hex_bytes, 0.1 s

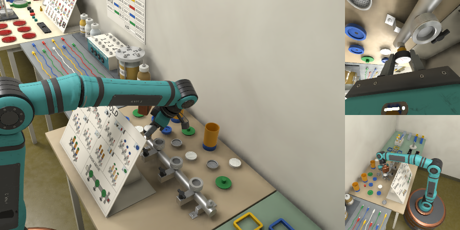R -43 805 957, -51 85 12, -24 0 -97, 41. Base. Camera 901, 3 61 80, 100 -5 0

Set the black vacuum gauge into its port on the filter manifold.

80180280C800800800879800800800
